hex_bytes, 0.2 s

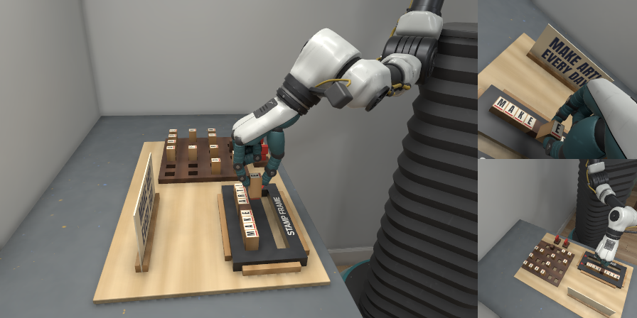R 35 280 484, 0 100 1, -99 0 -13, 7, tips 15 31 124, 16 61 125, 7 45 63, -10 43 56, -22 42 51. Base. Camera 387, 1 45 89, 100 -3 0

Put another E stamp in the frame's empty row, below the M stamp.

9C372982E800800800FFF800800800800800800800800800800800800800800800800800800
